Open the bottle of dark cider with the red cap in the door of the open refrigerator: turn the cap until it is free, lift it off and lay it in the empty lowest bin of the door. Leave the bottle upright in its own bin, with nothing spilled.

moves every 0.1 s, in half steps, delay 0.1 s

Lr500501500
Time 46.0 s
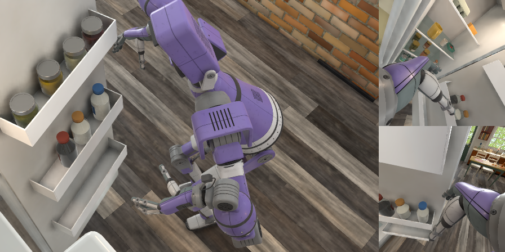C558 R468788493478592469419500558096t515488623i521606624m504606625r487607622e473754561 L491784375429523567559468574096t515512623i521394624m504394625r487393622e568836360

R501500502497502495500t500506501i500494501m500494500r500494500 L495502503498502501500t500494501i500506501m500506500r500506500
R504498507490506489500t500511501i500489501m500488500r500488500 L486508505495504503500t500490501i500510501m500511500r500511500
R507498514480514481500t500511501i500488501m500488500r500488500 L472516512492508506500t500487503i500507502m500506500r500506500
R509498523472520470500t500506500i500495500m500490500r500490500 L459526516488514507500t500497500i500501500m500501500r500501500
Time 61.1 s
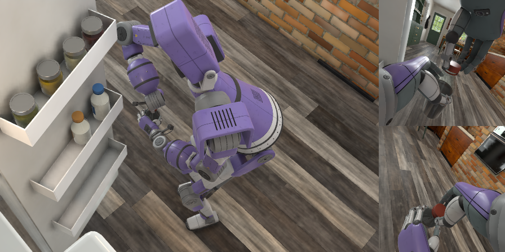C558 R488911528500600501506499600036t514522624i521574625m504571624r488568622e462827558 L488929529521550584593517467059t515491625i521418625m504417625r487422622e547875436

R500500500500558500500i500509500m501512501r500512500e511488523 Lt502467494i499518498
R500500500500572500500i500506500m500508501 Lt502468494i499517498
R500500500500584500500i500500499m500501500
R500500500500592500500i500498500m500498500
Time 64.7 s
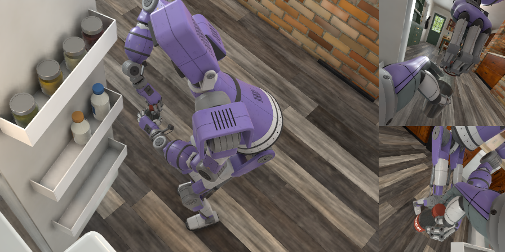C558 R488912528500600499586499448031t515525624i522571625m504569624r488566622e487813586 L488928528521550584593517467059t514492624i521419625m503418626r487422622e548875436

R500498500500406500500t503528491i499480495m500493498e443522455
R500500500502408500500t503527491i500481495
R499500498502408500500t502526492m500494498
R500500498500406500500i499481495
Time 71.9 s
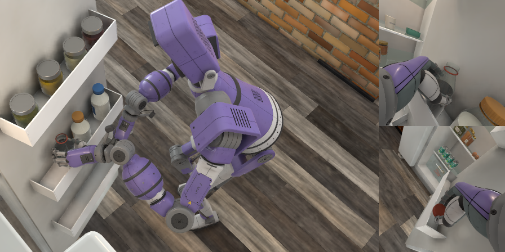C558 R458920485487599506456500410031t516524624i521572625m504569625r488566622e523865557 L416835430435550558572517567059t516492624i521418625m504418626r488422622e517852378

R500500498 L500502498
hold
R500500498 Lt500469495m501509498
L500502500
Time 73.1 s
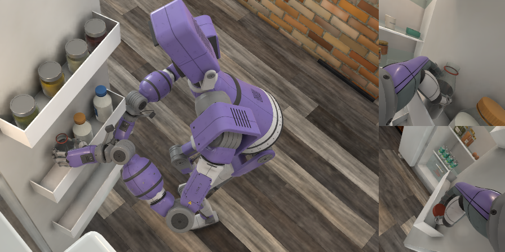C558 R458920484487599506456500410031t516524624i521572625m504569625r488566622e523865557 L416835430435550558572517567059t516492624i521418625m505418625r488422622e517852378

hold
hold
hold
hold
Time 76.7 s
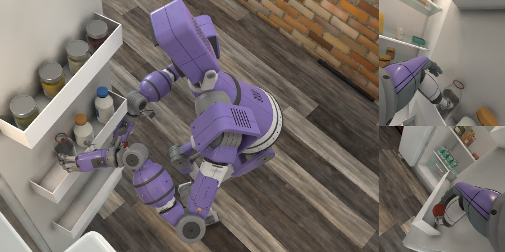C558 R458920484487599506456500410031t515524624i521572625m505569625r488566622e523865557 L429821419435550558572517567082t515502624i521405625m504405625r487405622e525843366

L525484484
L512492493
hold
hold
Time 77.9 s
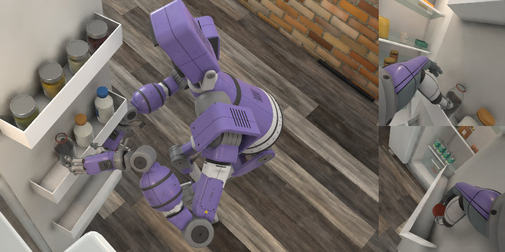C558 R445930476489599507450500413031t515524624i521571625m505569625r488566622e519873539 L434817416435550558572516567082t515502624i521405625m504405625r487405622e529839361

R493560496
R500564500t504528491i499479493
R500562500
R500558500e486500490
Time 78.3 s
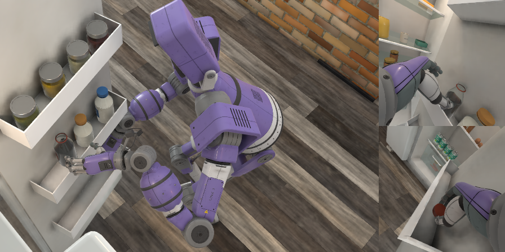C558 R444941476489599506450500414031t515524624i521571625m505569624r488566622e518873536 L434817416435550558572517567082t515502624i521405625m504405625r487405622e529839361

R500554500e484500492
R500544500t503529490i499478493e488500491
R502532500e492500492
R500516500t503530490
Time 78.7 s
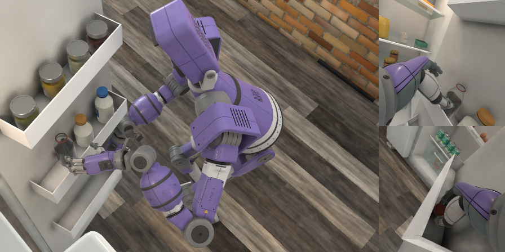C558 R444952476488599507450500414031t516524624i521571625m505569624r488566622e515873533 L434817416435550558572517567082t515502624i521405625m504405625r487405622e530839361

hold
R500500500
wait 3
R500502500
R500506500t503529491
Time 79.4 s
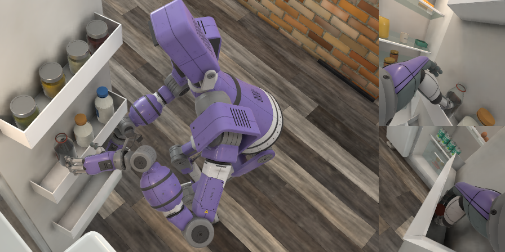C558 R444953476488599506450500414031t516524624i521571625m505569624r488566622e515873533 L434817416435550558572517567082t515502624i521405625m504405625r487405622e530839361

R500508500
R500510500
R500510500
R500510500
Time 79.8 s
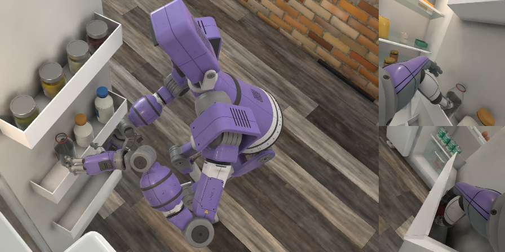C558 R444955476488599506450500414031t516524624i521571625m505569624r488566622e514873532 L434817416435550558572517567082t515502624i521405625m504405625r487405622e530839361

R500508500
R500500500i499480494m500493498
hold
R500500500
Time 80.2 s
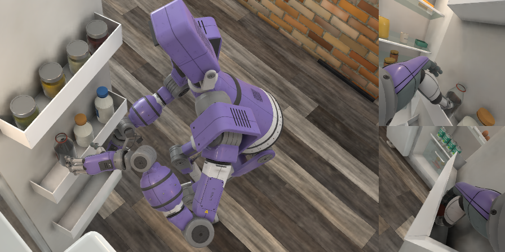C558 R444955476489599506450500414031t515523625i521571625m505568624r488566622e514873532 L434817416435550558572516567082t515502624i521405625m504405625r487405622e530839361

hold
hold
hold
Rt501517496i499489498m500496499
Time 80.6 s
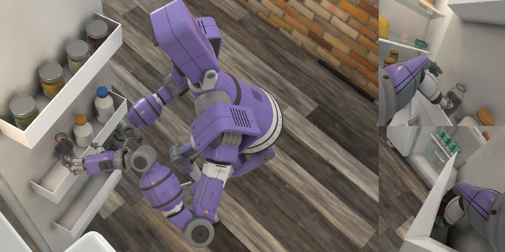C558 R444955476488599506450500414031t515523625i521571625m505568624r488566622e514873532 L434817416435550558572517567082t515502624i521405625m504405625r487405622e530839361

Rt500502500i500499500m500499500
Rt500499500i500501500m500501500r500501500
Rt500499500i500501500m500502500r500502500
Rt500499500i500502500m500502500r500503500
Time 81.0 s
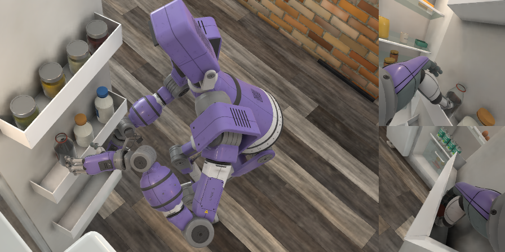C558 R444955476488599506450500414035t515521625i521572625m504570625r488566622e514873532 L434817416435550558572517567082t515502624i521405625m504405625r487405622e530839361

Rt500498500i500502500m500503500r500504500
Rt500492499i500508500m500507500r500511500
Ri500509500r500510500
Rt500496500i500510500
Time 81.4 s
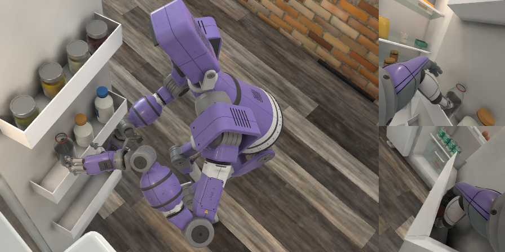C558 R444955476488599506450500414044t515517624i521577625m504575625r488574622e514873532 L434817416435550558572517567082t515502624i521405625m504405625r487405622e530839361

Ri500505500m500502500
R500494500t500501500i501500500
R500480500t500501500i500497500
R500464500i500495500
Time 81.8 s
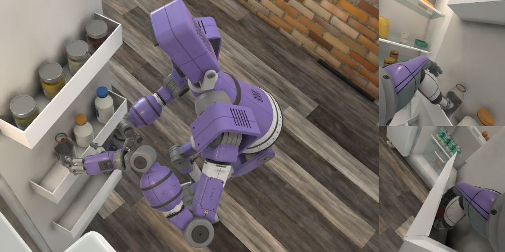C558 R444954476488599506450500414051t515515624i521583625m504578625r488579622e514873532 L434817416435550558572517567082t515502624i521405625m504405625r487405622e530839361

R500448500i500496500
R500432500
R502416500e515496522
R510408502e516494527
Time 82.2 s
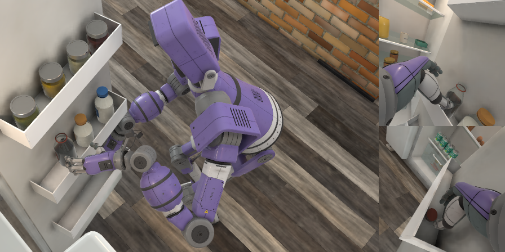C558 R444939476488599506449500414049t515515624i521579625m504578625r488579622e518873536 L434817416435550558573517567082t515502624i521405625m504405625r487405622e530839361

R524410510e527494532
R544426515e548494524
R563456520e571494512
R565478522e572492510
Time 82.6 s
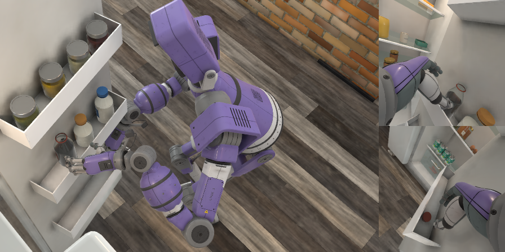C558 R453924479488599506450499414048t515515624i521579625m504578625r488579622e528872541 L434817416435550558573517567082t515502624i521405625m504405625r487405622e530839361

R551492519e556492508
R531496510e537496499
R514500503
hold
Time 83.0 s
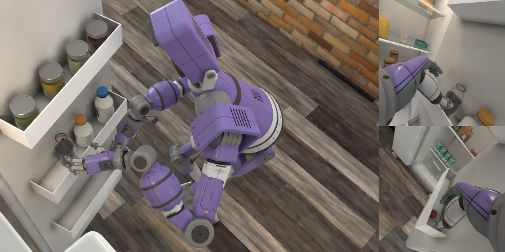C558 R460923481488599506449499414048t515515624i521579625m504578625r488579622e536871542 L434817416435550558572517567082t515502624i521405625m504405625r487405622e530839361

hold
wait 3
R500500502
hold
hold
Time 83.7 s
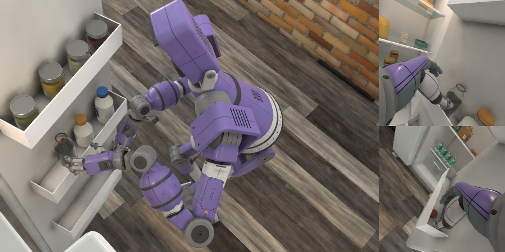C558 R460923481488599506450500414048t515515624i521579625m504578625r488579622e537871542 L434817416435550558572517567082t515502624i521405625m504405625r487405622e530839361

hold
hold
hold
hold
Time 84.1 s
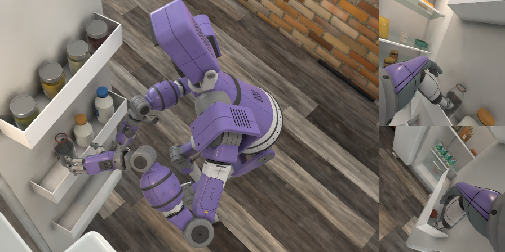C558 R460923481488599506450500414048t515515624i521579625m504578625r488579622e537871542 L434817416435550558572517567082t515502624i521405625m504405625r487405622e530839361

hold
hold
hold
hold
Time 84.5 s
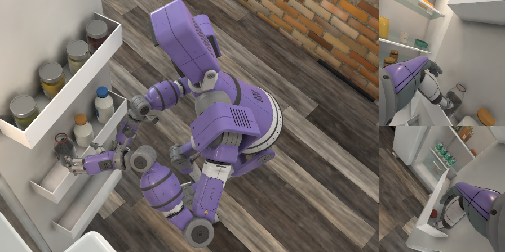C558 R460923481488599506450500414048t515515624i521579625m504578625r488579622e537871542 L434817416435550558572517567082t515502624i521405625m504405625r487405622e530839361

done
